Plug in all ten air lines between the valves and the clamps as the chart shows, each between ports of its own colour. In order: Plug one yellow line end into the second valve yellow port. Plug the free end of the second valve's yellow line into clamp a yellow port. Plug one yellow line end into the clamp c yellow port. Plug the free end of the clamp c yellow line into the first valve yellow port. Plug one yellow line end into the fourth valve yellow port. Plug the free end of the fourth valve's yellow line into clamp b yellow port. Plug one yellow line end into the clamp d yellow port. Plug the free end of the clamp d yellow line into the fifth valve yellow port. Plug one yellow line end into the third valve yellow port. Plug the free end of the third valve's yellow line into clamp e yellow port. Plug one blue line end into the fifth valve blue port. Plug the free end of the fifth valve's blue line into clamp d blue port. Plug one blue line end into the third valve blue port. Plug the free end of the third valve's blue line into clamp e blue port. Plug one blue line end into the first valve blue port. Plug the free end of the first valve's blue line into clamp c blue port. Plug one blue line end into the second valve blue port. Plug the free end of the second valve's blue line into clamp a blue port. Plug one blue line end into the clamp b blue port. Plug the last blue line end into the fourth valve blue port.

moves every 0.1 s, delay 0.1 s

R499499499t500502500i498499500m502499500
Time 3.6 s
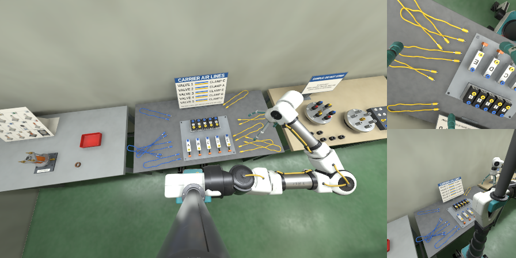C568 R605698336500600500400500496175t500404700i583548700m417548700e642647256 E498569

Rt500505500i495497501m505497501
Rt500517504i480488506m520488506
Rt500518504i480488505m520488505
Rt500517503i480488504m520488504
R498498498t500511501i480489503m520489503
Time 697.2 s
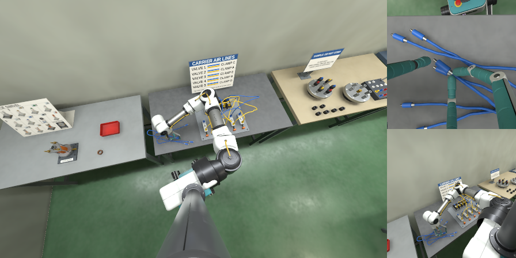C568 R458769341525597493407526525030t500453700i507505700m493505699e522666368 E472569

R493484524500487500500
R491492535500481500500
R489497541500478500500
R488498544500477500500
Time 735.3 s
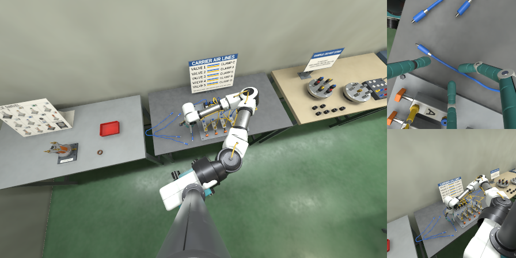C568 R491763358501600496487504599045t500453699i517510699m483510699e576657361 E472569

R499505493
hold
R499500498500501500500
hold
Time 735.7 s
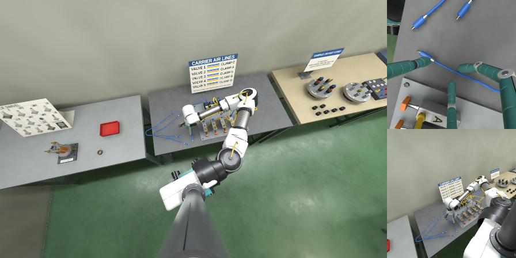C568 R491765356500600495493505600045t500453699i517510699m483510699e576659361 E472569

hold
B499500500
B491500500
B479500500
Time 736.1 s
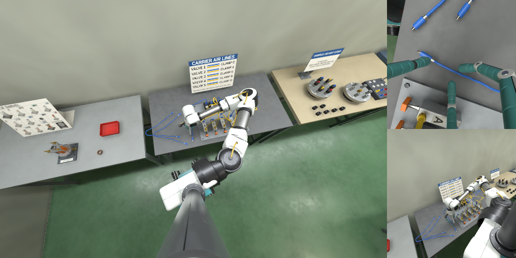C568 R491765356500600495494505600045t500453699i517510699m483510699e576659360 E472569

B472500500
B477500500
B489500500
hold
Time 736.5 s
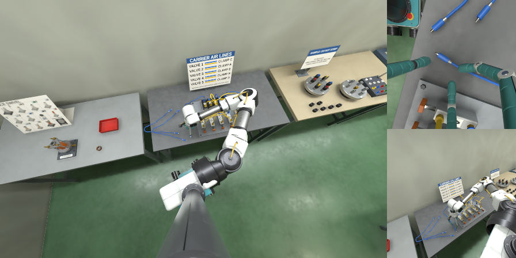C568 R490765357500600496494504600045t500453699i517510699m483510699e575659363 E472569

hold
hold
hold
hold
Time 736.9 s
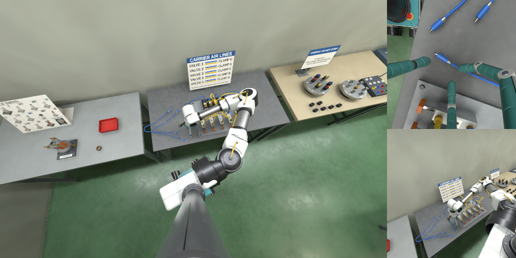C568 R491765357500600495494505600045t500453699i517510699m483510699e575659362 E472569

hold
R499510499
R500521499501500500500
R500530499
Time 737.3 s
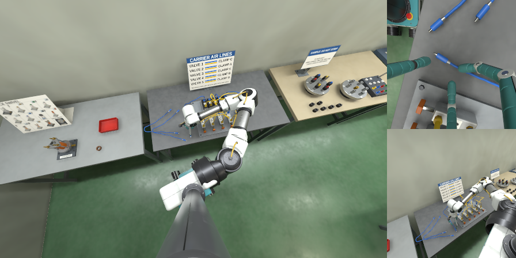C568 R491768357500600495494505600045t500453699i517510699m483510699e575661362 E472569

R500530499
R500521499
hold
hold
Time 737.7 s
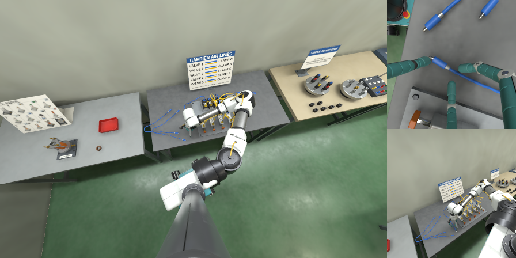C568 R491776356500600496494504600045t500453699i517510699m483510699e573665361 E472569

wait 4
R499499499
hold
hold
R500503499501502500500
R500506498501503500500
R501509498501504500500
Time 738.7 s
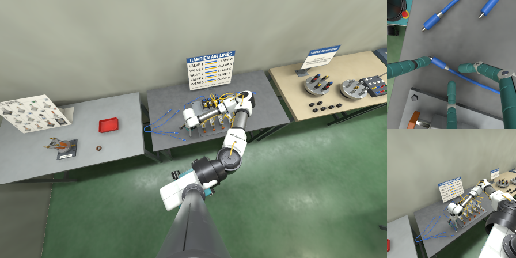C568 R491777357500600496495504600045t500453699i517510699m483510699e573666361 E472569

R500508498500504500500
R500507498
R500505497
R500503498
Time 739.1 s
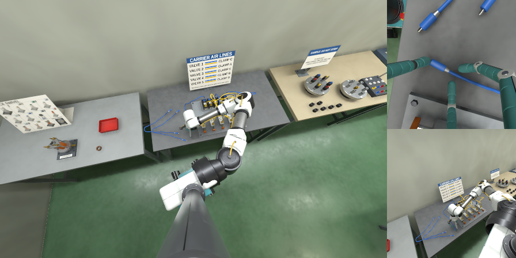C568 R491780356500600496499504600045t500453699i517510699m483510699e573668361 E472569

Rt500501501
hold
Rt500502501
R500500499501500500500t500503501
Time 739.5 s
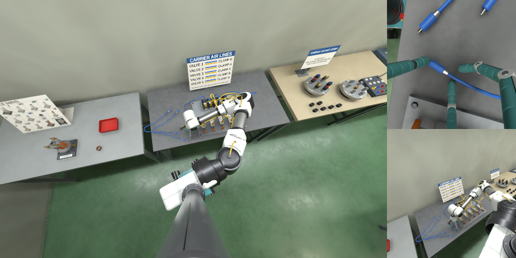C568 R491781356500600496499504600045t500452700i517510699m483510699e573668361 E472569

Rt500504500
R500500499t500505500
Rt500505499i498499500m501499500
Ri495497501m504497501
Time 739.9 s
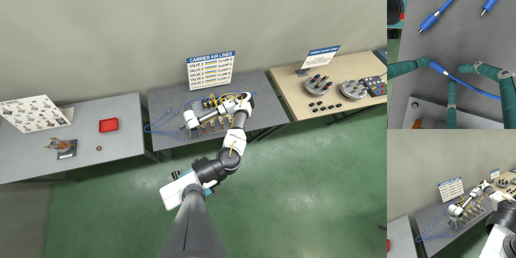C568 R491781356500600496499504600044t500455700i517510699m483510699e573668361 E472569

Rt500500498
Rt500496499i494497501m505497501
Rt500494500i493496500m506496500
Rt500492501i493496499m507496499
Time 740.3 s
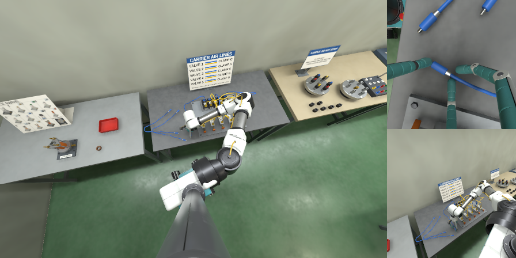C568 R491781356500600497499503600035t500454698i511506701m488507700e573668361 E472569

Rt500495502
Rt500500501i498499499
Rt500504500
Rt500505499
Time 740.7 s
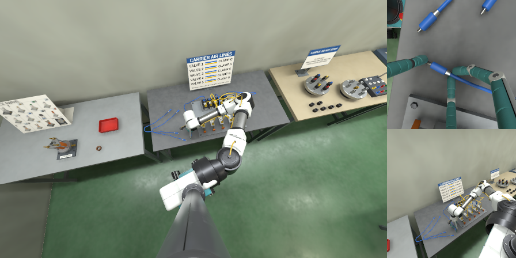C568 R491781356500600497499503600033t500448700i508504700m492504700e573668361 E472569

hold
Rt500502500
hold
hold
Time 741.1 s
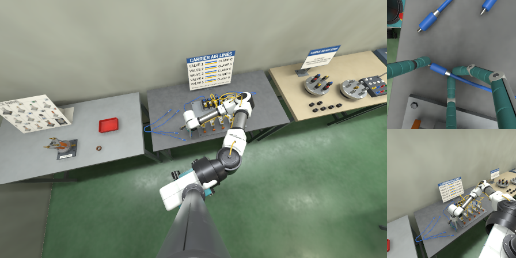C568 R491781356500600497499503600030t500453699i508504700m492504700e573668361 E472569

Ri505504499m495504499
Ri504503499m495503499
Ri505503499m494503499
Ri506504500m494503500
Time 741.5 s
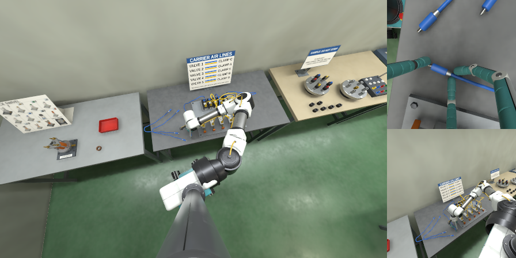C568 R491781356500600497499503600035t500453699i511506699m489507699e573668361 E472569

hold
Rm497502501
hold
hold
hold
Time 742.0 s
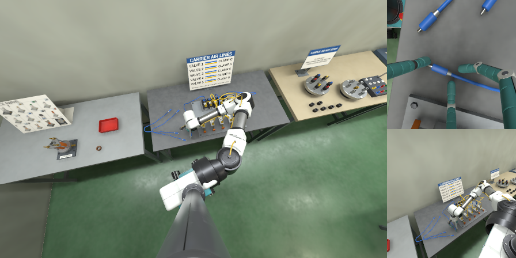C568 R491781356500600497499503600045t500453699i517510699m483510700e573668361 E472569

R499494499e500493501
R499490500e501491501
R499486500e503491500
R500487499
R500490499
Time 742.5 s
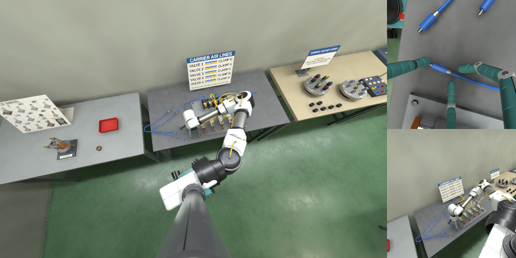C568 R491778357500600497499503600045t500453699i517510699m483510700e574666361 E472569

R500494499
hold
hold
hold
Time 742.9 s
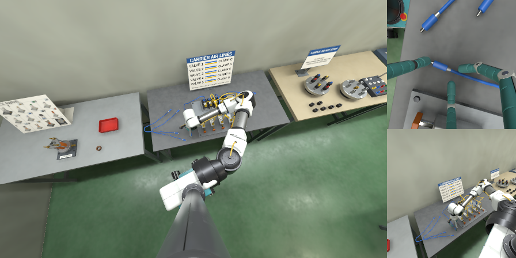C568 R491776357500600497499503600045t500453699i517510699m483510700e574665361 E472569

R500503500499497500500
R500506501499493500500
R501509502499492500500
R501508501499492499500
R501507500
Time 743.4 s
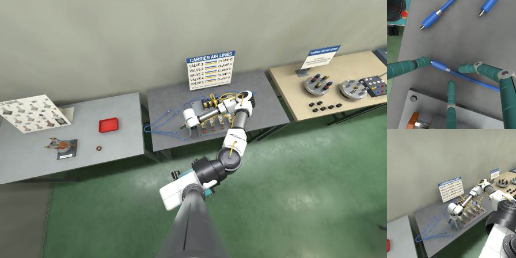C568 R491778357500600496493504600045t500453699i517510699m483510700e573666361 E472569

R500505498500497500500
hold
R500501498
R500500499500500500500
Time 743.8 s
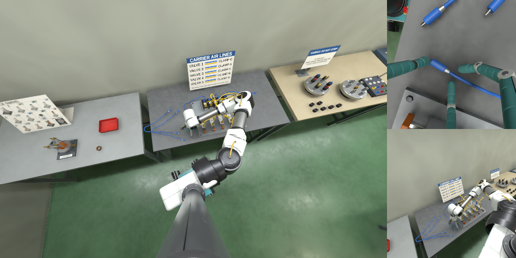C568 R492781357501600495488505599045t500453699i517510699m483510700e573666362 E472569

hold
hold
hold
Ri496497502m505497501
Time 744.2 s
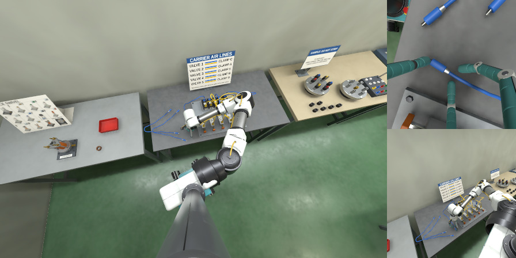C568 R492781357501600495488505599045t500453699i517510699m483510700e573666362 E472569

Rt500501501
Ri494496501m506497501
Rt500502500i492495498m508496499
Rm507496499
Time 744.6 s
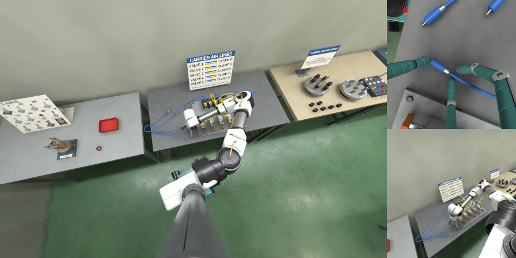C568 R492781357501600495488505599037t500453700i511507701m488507701e573666362 E472569

Rt500503499
Rt500502499i498499500
hold
Rt500501500
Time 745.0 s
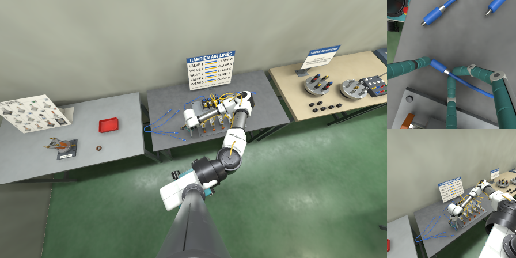C568 R492781357501600495488505599029t500454699i508504700m493504700e573666362 E472569

hold
hold
R499499498501500500500t500501501
R499499498502500500500
R500499498503500500500t500501501
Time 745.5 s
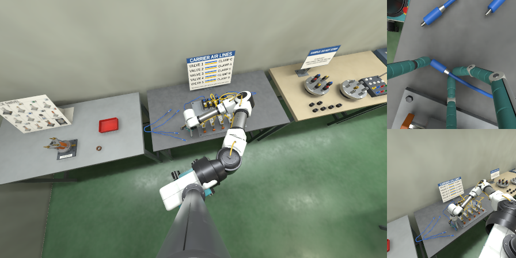C568 R492781357501600496488505599030t500453700i507504700m493504700e573667362 E472569

R500499498
R500499498
Rt500501499
hold
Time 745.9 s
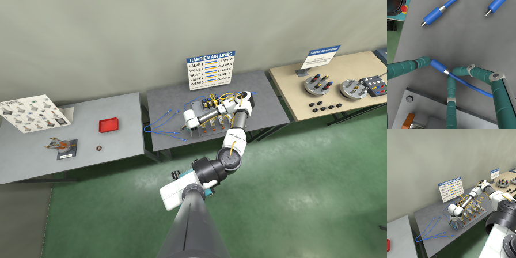C568 R492780357501600497488503599029t500453700i507504700m493504700e573667362 E472569

Rt500501498
hold
Ri505503499m495503499
Rt500501501
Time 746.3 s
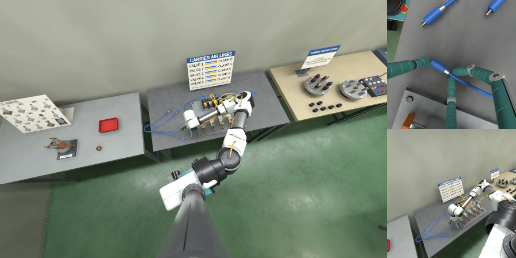C568 R492781357501600497488503599030t500453698i508505700m492505700e573667362 E472569

Rt500501502i505503499m495503499
Rt500502502i507504500m493504500
Rt500501502
Rt500500501
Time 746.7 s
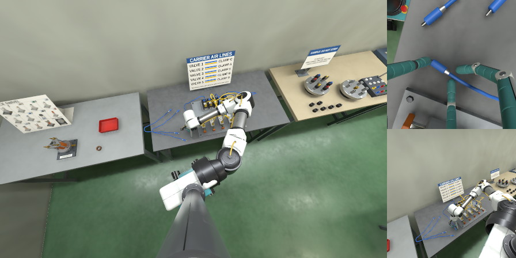C568 R492780357501600497488503599043t500454700i516509699m484509699e573667362 E472569

Rt500499500
Rt500499498
Rt500498498
Rt500498497
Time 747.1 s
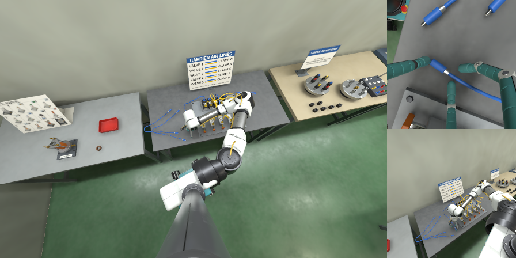C568 R492780357501600497488503599046t500452699i517510699m482510699e573667362 E472569

Rt500499498
Rt500501500
Rt500502502
hold
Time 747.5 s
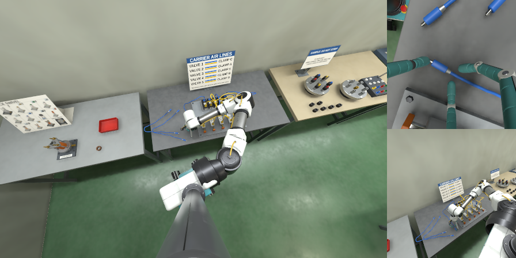C568 R492781357501600497488503599046t500452698i517510699m482510699e573667362 E472569

Rt500503502
R499495500t500503502
R499492500500500500500t500503502
R499488501499500500500
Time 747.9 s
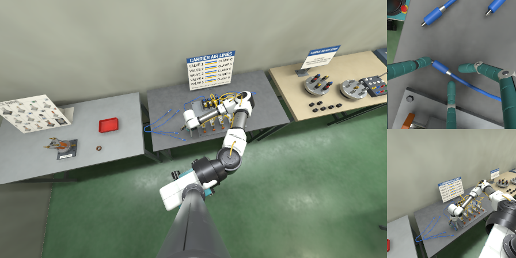C568 R492780357501600497488503599044t500455701i517510699m482510699e573666362 E472569

R499488500t500499499
R499490500499500500500t500498498
hold
hold
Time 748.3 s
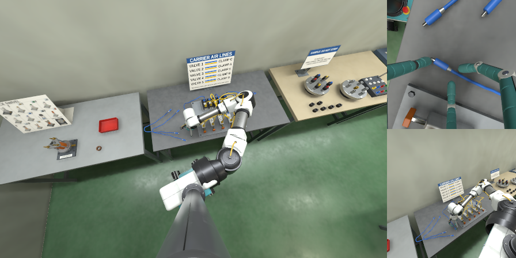C568 R492777358501600496488504599045t500454700i517510699m482510699e574665362 E472569

Rt500499500
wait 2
R500502500500501500500
R500506501499503500500
R501509501499504500500
R501509501499504500500
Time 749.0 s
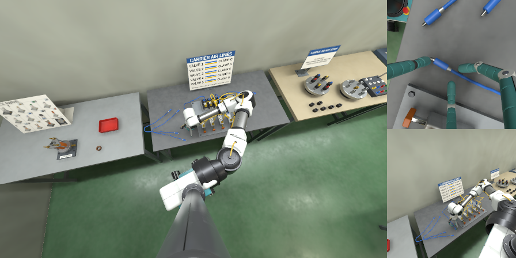C568 R492777358501600496489504599045t500453700i517510699m482510699e574665362 E472569

R501507500500503500500
R500505498
hold
hold
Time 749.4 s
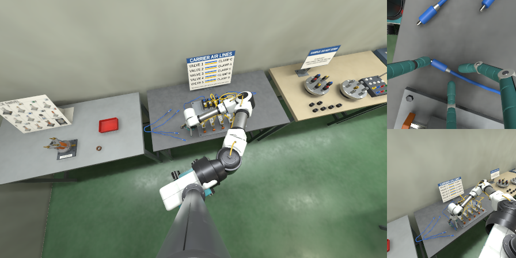C568 R492780358500600495493505600045t500453700i517510699m482510699e573667361 E472569

hold
R499500499t500501500
hold
hold
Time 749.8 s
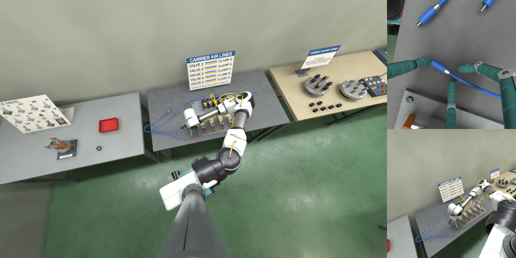C568 R492781358500600495493505600046t500453700i517510699m482510699e573667361 E472569

R500500499t500502499
hold
hold
Rt500501501
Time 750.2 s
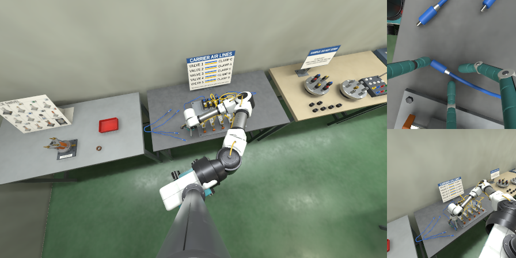C568 R492781358500600495493505600045t500454699i517510699m482510699e573667361 E472569

Rt500500501
Rt500499502
hold
hold
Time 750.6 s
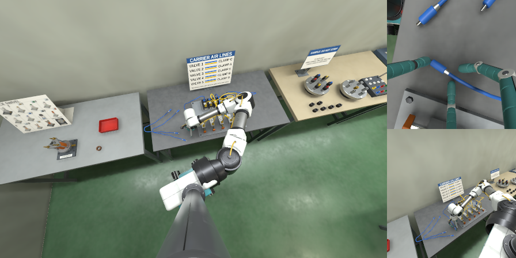C568 R492781358500600495494505600046t500452700i517510699m482510699e573667361 E472569

Rt500501500i495497501m505497501
Rt500502498
Ri495497501m506497501
Rt500501498i493496500m507496500
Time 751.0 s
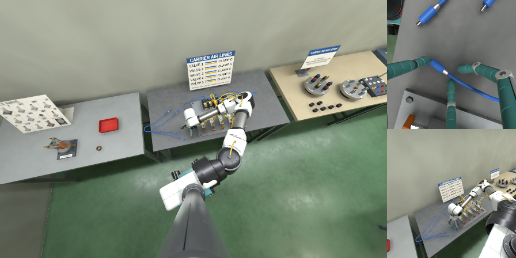C568 R492781358500600495494505600039t500453699i513508700m487508700e573667361 E472569

Rt500501499i493496499m507496499
Rt500501500
Rt500500501
Rt500502502
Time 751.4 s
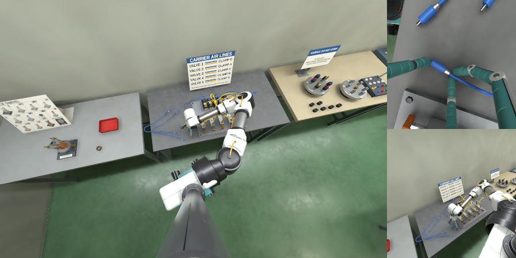C568 R492781358500600495494505600029t500453698i507504700m493504700e573667361 E472569

Rt500503503
hold
R499500499t500502501
Rt500499499
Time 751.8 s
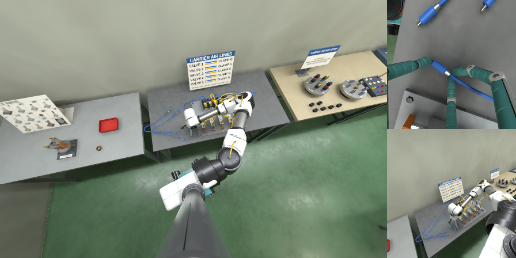C568 R492781358500600495494505600026t500455701i506504699m494503700e573667361 E472569

Rt500497498
Rt500497498
R500499499499500500500
R500498499496500500500
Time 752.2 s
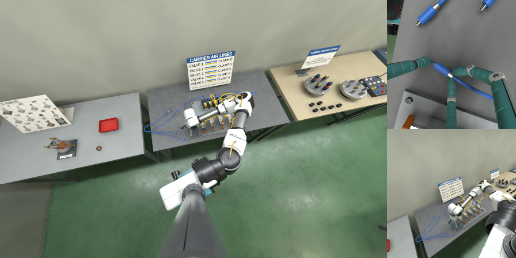C568 R492781358500600495494505600028t500452699i506504699m494503700e573667361 E472569

R500497500492500500500t500501500e498493502
R499497501488500499500
R499497502484500499500
R499498503481500499500
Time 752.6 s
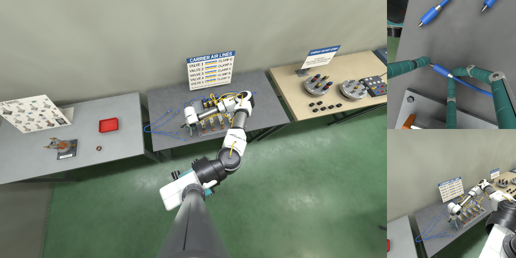C568 R492781358501599485494515599028t500453699i506504699m494503700e571665363 E472569

R499499504478500499500
R499499504477500498500
R498500504477500498500
R499500503477500498500
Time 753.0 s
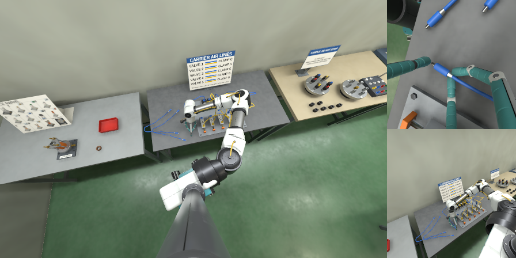C568 R492780358502592460494540591028t500453699i506504699m494503700e565667364 E472569

R499500503477500499500
R499501504477500499500
R498501504478500499500e462523503
R499502503480500499500
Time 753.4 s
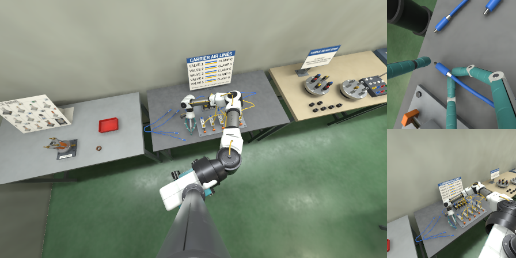C568 R492780358504577437495564577028t500453699i506504699m494503700e554674366 E472569

R499501501483500499500
R500501500487499499500
R500500499492499499500
R499499499
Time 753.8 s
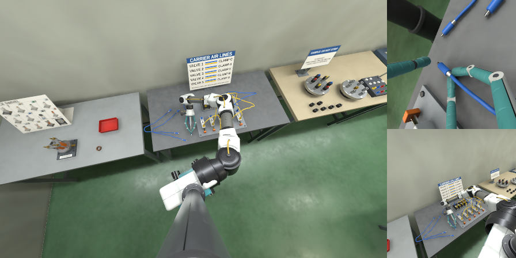C568 R492780358505563422495578563028t500453699i506504699m494503700e545680365 E472569

hold
hold
hold
Rt500508501
